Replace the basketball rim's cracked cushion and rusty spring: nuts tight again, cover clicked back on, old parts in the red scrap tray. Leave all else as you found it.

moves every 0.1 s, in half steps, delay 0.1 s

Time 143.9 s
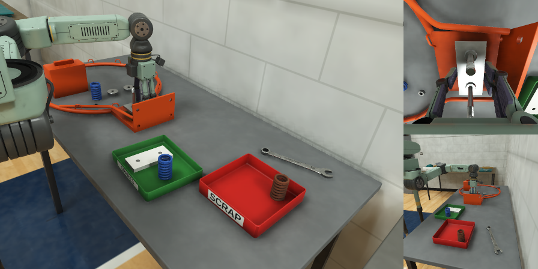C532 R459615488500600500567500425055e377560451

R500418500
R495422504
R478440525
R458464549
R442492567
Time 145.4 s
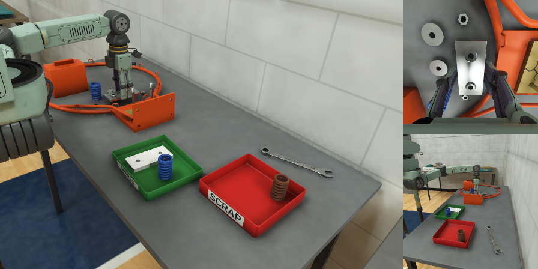C532 R435623515501600500567499425055e373568450

R501514497500500500514
hold
R500500500
hold
hold
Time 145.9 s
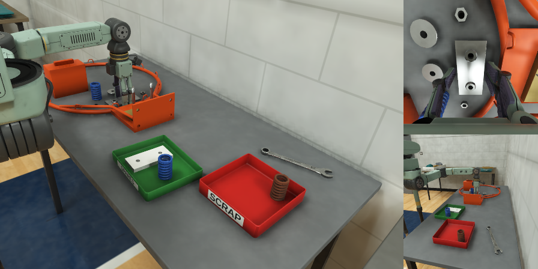C532 R435628515500600500567500425068e373570450

hold
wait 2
R500474500
R501444497
R512424486
R522420475
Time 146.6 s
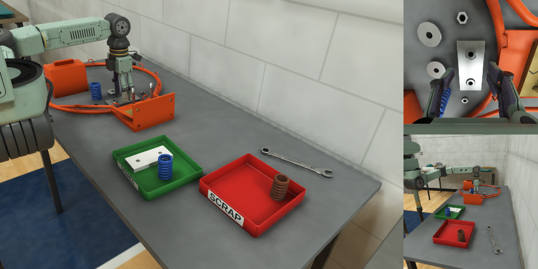C532 R436622515500600500567500425070e373567449

R536418463
R542426451
R544434446
R550436444
R555448437
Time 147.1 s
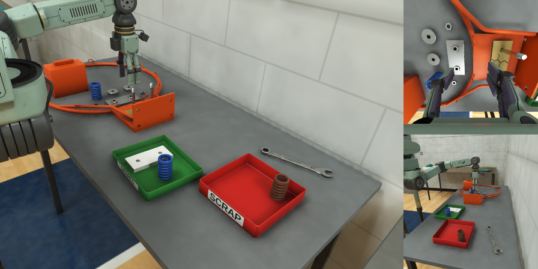C532 R445602504500600500567500425070e375556448

R557466436
R549496446
R535524461
R517548479
R504562494
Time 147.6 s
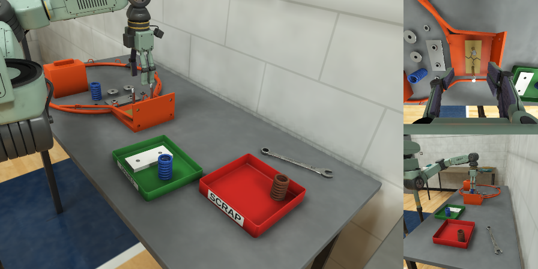C532 R459596489500600500567500425070e379551449

R500568500
R500568500
R501570502
R498566501
R500554500
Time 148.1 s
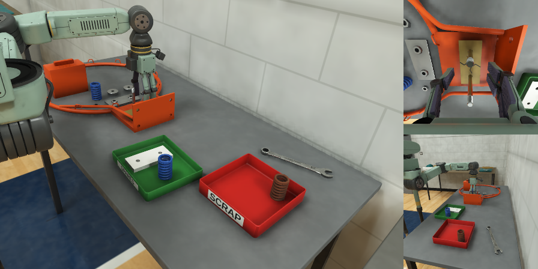C532 R459614488500600500567500425070e377560451

R500540500
R500522500
R500508500
R500502500
hold
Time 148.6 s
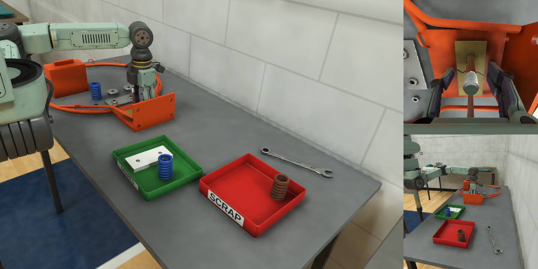C532 R459624488500600500567500425070e377564451

R500500500500500500478
hold
hold
hold
hold
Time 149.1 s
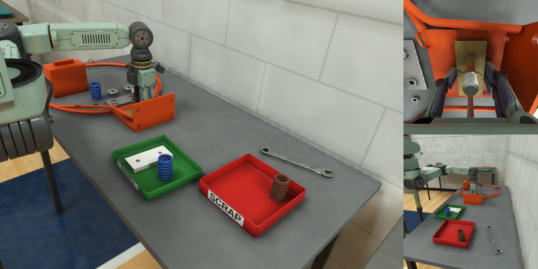C532 R459624488500600500567500425056e377564451

hold
hold
hold
R500500500500500500490
hold
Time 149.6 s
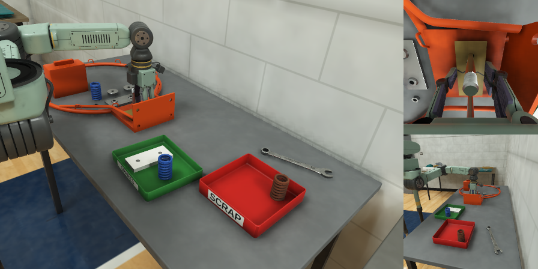C532 R459624488500600500567500425055e377564451

hold
hold
hold
R500468500
R500434500
R500416500e505466496
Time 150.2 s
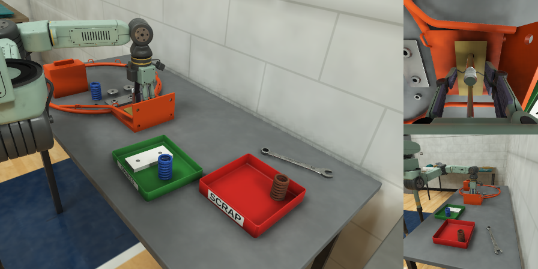C532 R459619488500600500567500425055e377563451

R500412500
R500410500
R503414497
R522434475
R542458451
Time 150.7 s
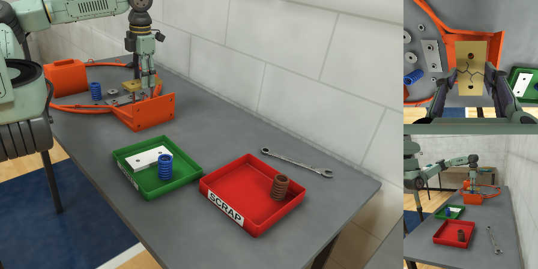C532 R460596487501600500567499425055e379552449

R557484436
R565504428
R567512423
R567512423
R566510426
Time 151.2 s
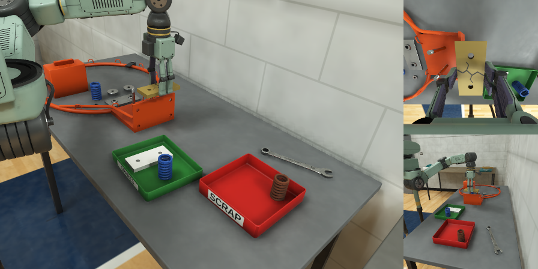C532 R477594468500600500567500425055e388547452

R568510425
R568512425
R567512423
R567510423
R567510423e579512516
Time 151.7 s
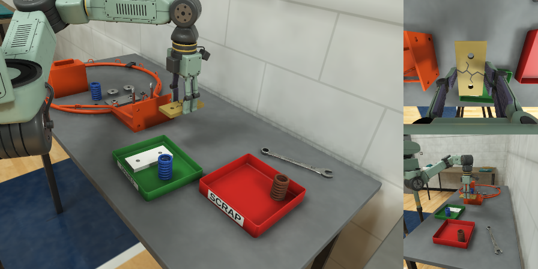C532 R496597447500600500567500425055e404543455

R565512424e584530518
R566512426e586514507
R568510425e588500497
R568508425
R567510423
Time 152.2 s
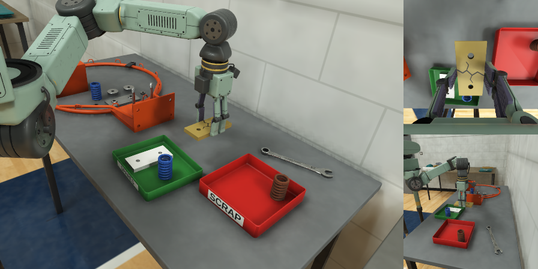C532 R515600426500600500567500425055e428545458

R566512426
R567510423
R564514426
R550526444
R534542463
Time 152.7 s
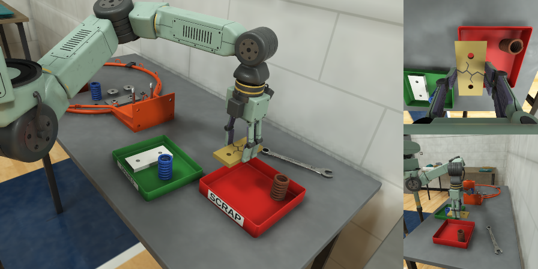C532 R532604406500600500567500425055e452544451

R517546484
R503538497
R497522499500502500500
R498506501
hold
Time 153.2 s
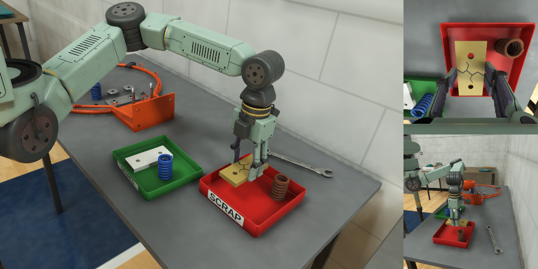C532 R536614402500600500566500425055e459548450

hold
R501530502
R503560501
R502564499499500498500
R500546500
R498526501
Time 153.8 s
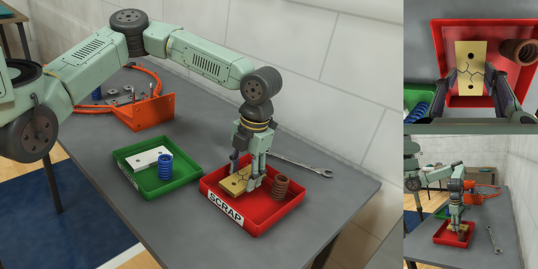C532 R536623403500600500566500425055e460552451

R500510500500500500511
hold
hold
hold
hold
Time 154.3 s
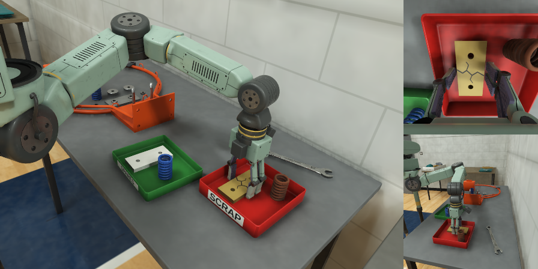C532 R536627403500600500566500425066e460554451

hold
R500458500
R496422502500500500504
R472420510e466468506
R443442520500502500500
